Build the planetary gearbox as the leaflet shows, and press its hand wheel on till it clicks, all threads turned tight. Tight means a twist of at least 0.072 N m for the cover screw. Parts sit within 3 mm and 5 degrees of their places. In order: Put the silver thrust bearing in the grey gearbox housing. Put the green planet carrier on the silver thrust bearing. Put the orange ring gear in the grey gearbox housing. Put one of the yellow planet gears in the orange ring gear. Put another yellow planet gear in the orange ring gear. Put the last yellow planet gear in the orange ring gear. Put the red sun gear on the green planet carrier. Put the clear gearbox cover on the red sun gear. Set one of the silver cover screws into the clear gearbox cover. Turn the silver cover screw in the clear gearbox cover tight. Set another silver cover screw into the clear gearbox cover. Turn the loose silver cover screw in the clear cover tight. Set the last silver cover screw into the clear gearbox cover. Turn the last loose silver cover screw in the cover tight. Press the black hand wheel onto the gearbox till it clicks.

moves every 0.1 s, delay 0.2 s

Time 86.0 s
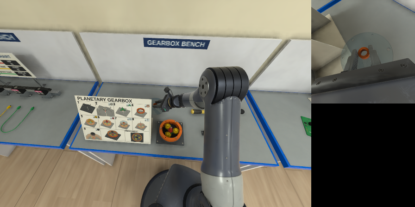C553 R502665369429561534543499590029e546556306

R528493455499504500500
R525495453500503500500
R521498453500502500500
R518501456500501500500
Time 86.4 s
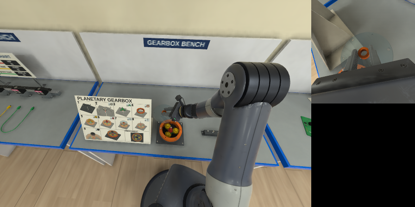C553 R515661351431562538548500587029e554547296

R513505468500501500500
R508507480
R503505490
hold
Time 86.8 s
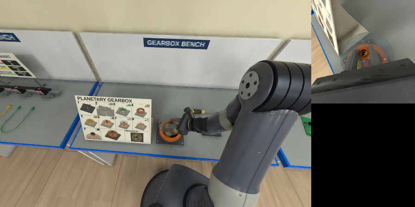C553 R523661333432561541551499586029e559543290

hold
hold
R501501499500501500500
R501503499
R501504499500501500500
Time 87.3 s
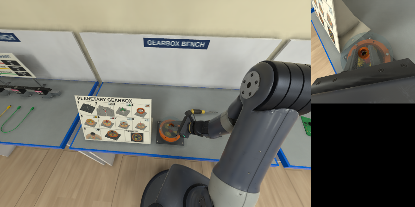C553 R524663331432562540551500586029e560544291

R500505500
R500505499
R500505499
R501504499
